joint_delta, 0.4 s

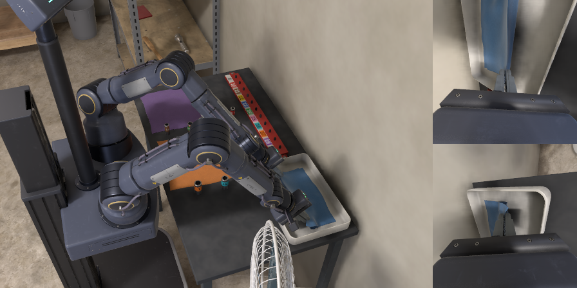R joints 13 40 -8 101 -5 -2 72, 586 -335 43, 60 0 -80, -80 1 -60, 2. L joints -44 72 -10 74 -61 32 -2, 586 -141 42, 59 0 -81, -81 0 -59, 2. Torso joints 504. Base. Camera 44 -1061 1225, 23 67 -70, 94 -33 0

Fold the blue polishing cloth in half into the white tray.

R522506514528492455493498 L468510464530474469567498 B500500500
